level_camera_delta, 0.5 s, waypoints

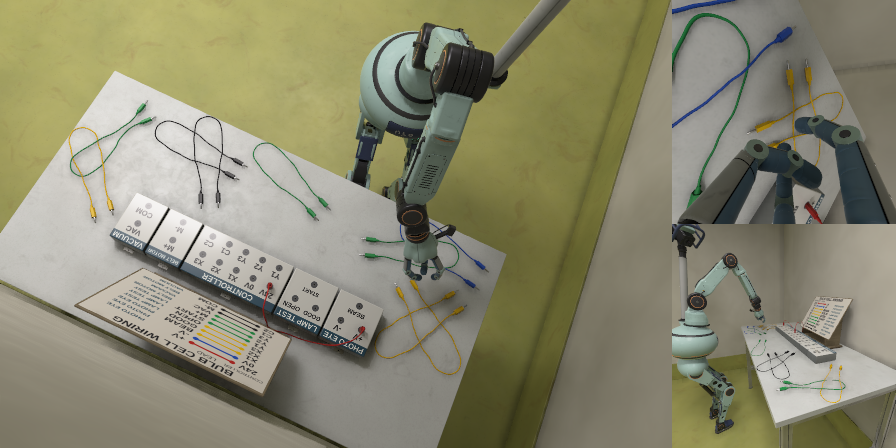R 408 1437 328, 35 82 -45, -23 -39 -89, 33, tips 0 28 102, 20 11 146, -20 12 147. Base. Camera 1531, 11 95 30, 99 -11 0

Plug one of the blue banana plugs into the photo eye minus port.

R576510494484438525501t500501499i500500500m499500500 B500500500
